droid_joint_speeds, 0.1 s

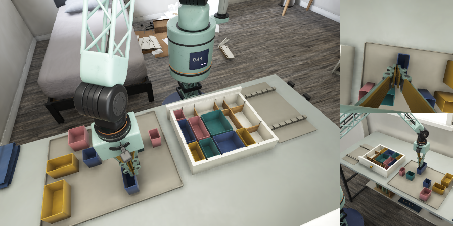R joints 37 51 91 0 38 -37, 716 -521 87, 0 0 -100, 0 -100 0, 2. Torso joints 150. Camera 1055 -462 713, -64 18 -75, 32 95 -5

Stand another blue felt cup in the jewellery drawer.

[-0.02, -0.23, -0.01, 0.00, 0.25, 0.02, 1.00, 0.000]
